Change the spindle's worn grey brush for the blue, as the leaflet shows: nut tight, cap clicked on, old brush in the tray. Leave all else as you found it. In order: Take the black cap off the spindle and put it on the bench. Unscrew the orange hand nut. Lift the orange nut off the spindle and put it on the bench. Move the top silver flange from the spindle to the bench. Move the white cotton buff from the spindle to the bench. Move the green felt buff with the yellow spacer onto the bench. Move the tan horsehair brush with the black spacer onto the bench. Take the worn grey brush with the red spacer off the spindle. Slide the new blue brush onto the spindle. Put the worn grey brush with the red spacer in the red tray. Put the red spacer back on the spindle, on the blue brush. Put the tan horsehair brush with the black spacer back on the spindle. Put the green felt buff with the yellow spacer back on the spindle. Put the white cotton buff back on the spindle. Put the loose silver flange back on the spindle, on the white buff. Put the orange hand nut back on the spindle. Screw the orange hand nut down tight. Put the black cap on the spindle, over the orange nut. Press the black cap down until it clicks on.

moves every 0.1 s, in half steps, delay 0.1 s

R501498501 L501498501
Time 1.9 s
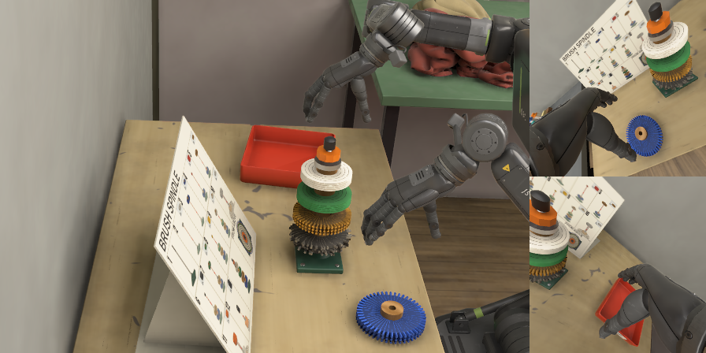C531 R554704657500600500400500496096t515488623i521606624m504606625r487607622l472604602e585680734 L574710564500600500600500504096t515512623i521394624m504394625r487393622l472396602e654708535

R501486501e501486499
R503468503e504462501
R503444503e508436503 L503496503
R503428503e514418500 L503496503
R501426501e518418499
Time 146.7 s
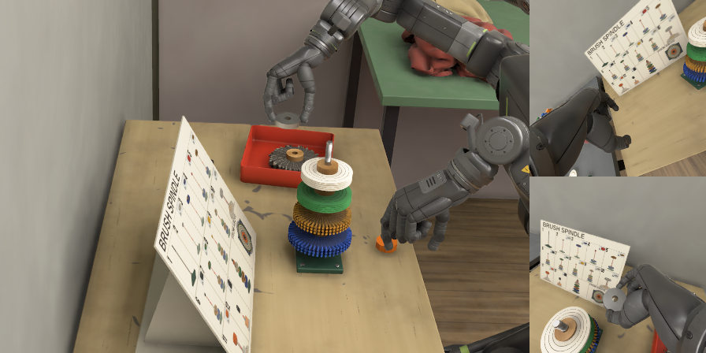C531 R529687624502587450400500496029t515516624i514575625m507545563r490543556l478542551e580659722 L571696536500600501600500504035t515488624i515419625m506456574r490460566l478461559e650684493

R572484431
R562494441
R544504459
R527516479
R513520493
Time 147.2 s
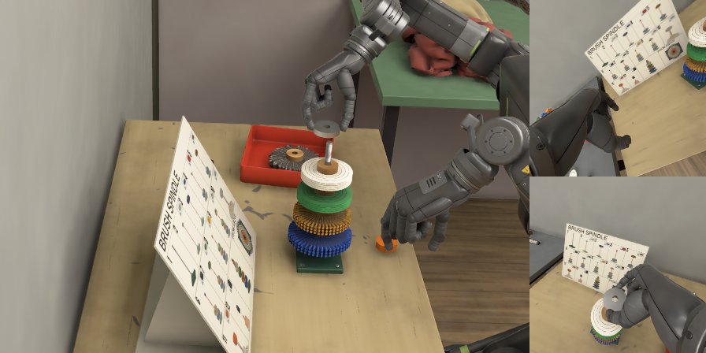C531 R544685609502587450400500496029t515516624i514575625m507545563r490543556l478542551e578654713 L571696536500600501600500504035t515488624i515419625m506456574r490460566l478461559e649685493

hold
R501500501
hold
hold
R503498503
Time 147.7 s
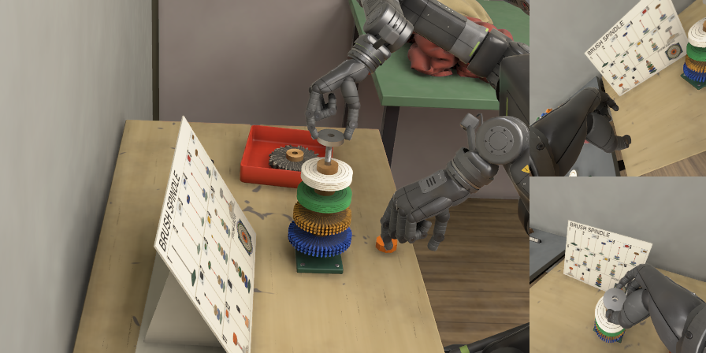C531 R544687608502587450400500496029t515516624i514575625m507545563r490543556l478542551e578655712 L571696536500600501600500504035t515488624i515419625m506456574r490460566l478461559e650685493

R503502503
R501506504
R501508504
R503508503
R501508501
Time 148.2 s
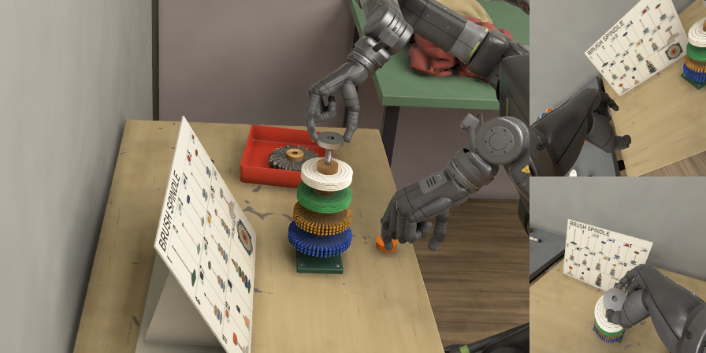C531 R545689609502587450400500496029t515516624i514575625m507545563r490543556l478542551e577656713 L571696536500600501600500504035t515488624i515419625m506456574r490460566l478461559e649685493

R501510501
R503510503
R503508503
R503508503
R501508501
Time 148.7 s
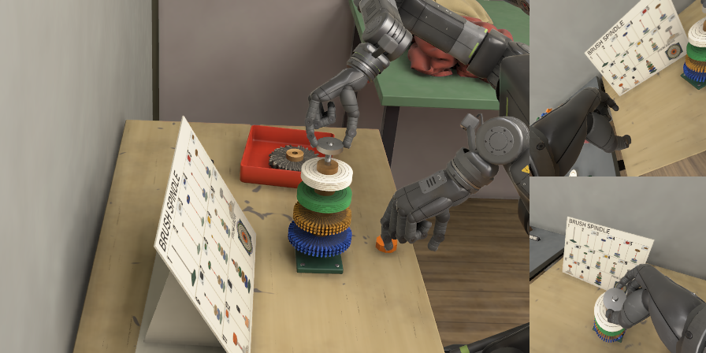C531 R545692609502587450400500496029t515516624i514575625m507545563r490543556l478542551e577657713 L571696536500600501600500504035t515488624i515419625m506456574r490460566l478461559e650685493

R501508501
R503508503e500500500
R503508503e500500500
R503508503
R501510501
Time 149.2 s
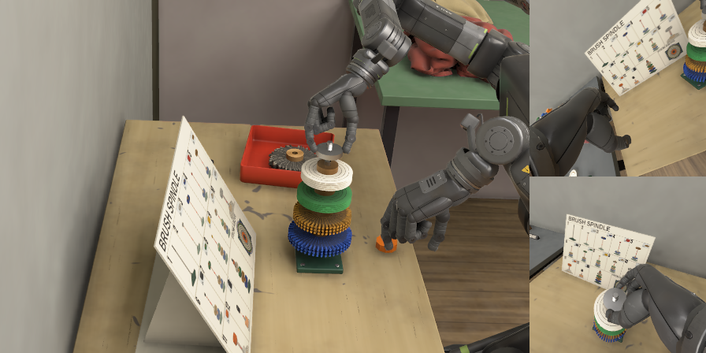C531 R545695608502587450400500496029t515516624i514575625m507545563r490543556l478542551e577658713 L571696536500600501600500504035t515488624i515419625m506456574r490460566l478461559e650685493

R501510501
R503508503
R503508503
R503508503
R501508501
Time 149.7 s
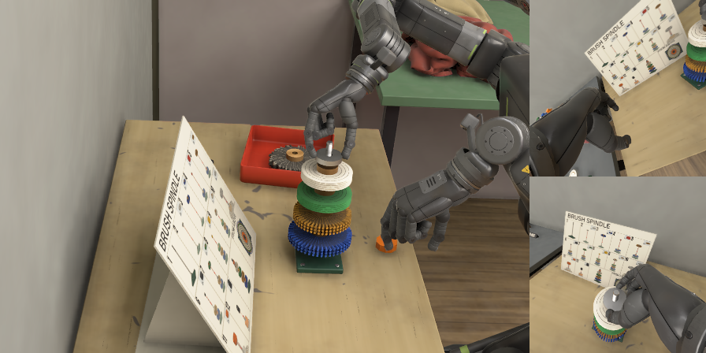C531 R545698609502587450400500496029t515516624i514575625m507545563r490543556l478542551e576659713 L571696536500600501600500504035t515488624i515419625m506456574r490460566l478461559e650685493

R501508501
R503510503
R501496501
R501496501
hold
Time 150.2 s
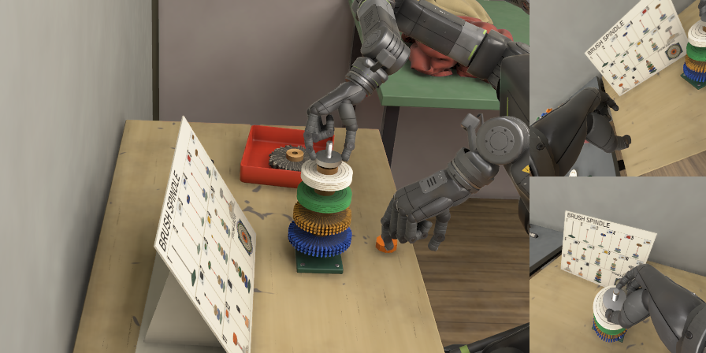C531 R544699608502587450400500496029t516517624i514575625m507545563r490543556l478542551e576660713 L571696536500600501600500504035t515488624i515419625m506456574r490460566l478461559e649685493

hold
R503496503
hold
hold
R501494504
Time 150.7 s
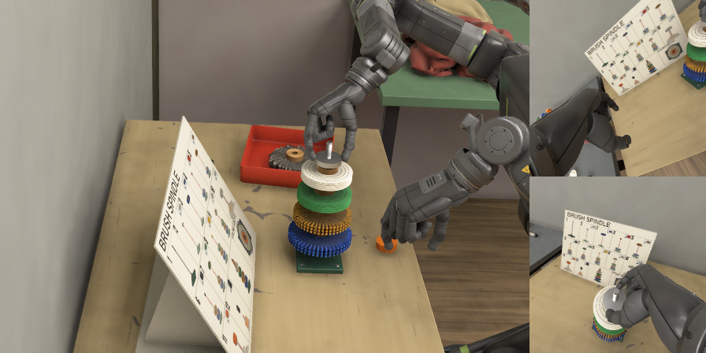C531 R544699608502587450400500496029t515517624i514576625m507545563r490543556l478542551e576660713 L571696536500600501600500504035t515488624i515419625m506456574r490460566l478461559e650685493

R503494506
hold
R501498501
R501498499
R503498497
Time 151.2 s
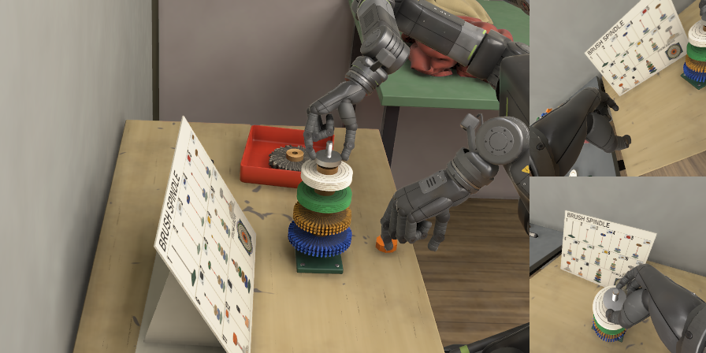C531 R544699609502587450400500496029t515517624i514576625m507545563r490543556l478542551e576660713 L571696536500600501600500504035t515488624i515419625m506456574r490460566l478461559e650685493

R503498497
R501498499
R501502501
R503504506
R503504506
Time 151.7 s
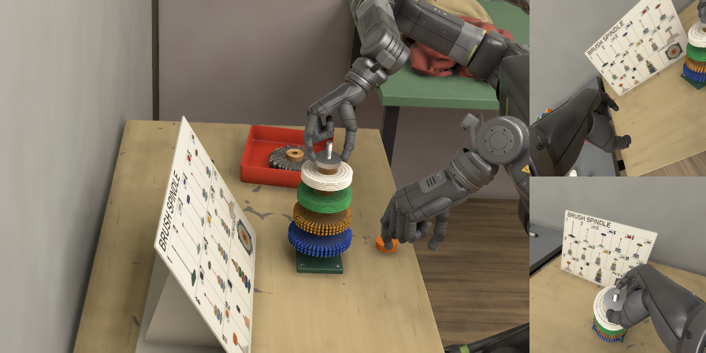C531 R544699608502587450400500496029t514517624i514576625m507545563r490543556l478542551e576660713 L571696536500600501600500504035t515488624i515419625m506456574r490460566l478461559e650685493

hold
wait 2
R503494503
R501492504
R501496504
R503502503
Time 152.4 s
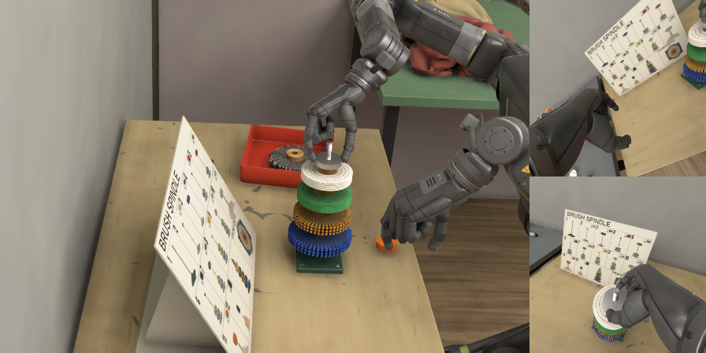C531 R544699609502587450400500496029t515517624i514576625m507545563r490543556l478542551e576660713 L571696536500600501600500504035t515488624i515419625m506456574r490460566l478461559e650685493

R503504503
hold
hold
hold
hold
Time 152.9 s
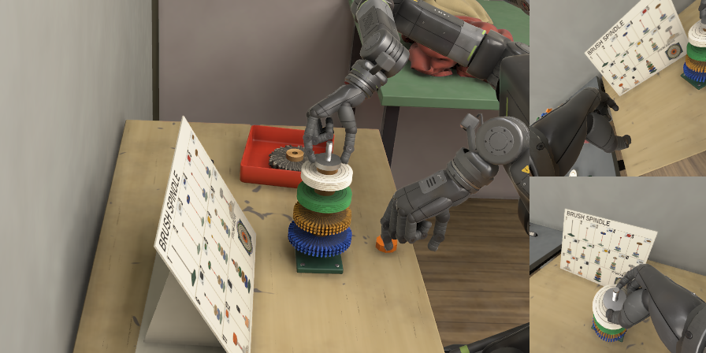C531 R544700609502587450400500496029t515517624i514576625m507545563r490543556l478542551e576661713 L571696536500600501600500504035t515488624i515419625m506456574r490460566l478461559e650685493

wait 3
Rt500509499i502491499
R503496503t499500500i500499500
Rt500499500i500501500
R503496503t500498500i499501500
R503496503t500498500i500502500
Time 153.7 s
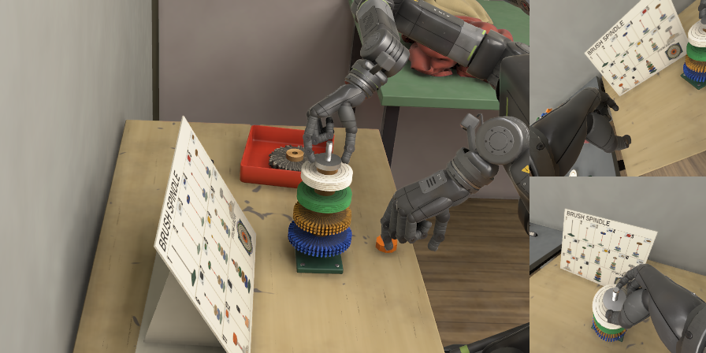C531 R545700609502587450400500496032t515515624i514578625m507545563r490543556l478542551e576661713 L571696536500600501600500504035t515488624i515419625m506456574r490460566l478461559e649685493

R503492503t500497500i500502500
R501474501t500495500i500506500m500499504r500500503l500498503
R501456501i500505500m500498507r500499504
R504442504m500498507r500498507l501498506
R507444513i501501500m500500506l501500504
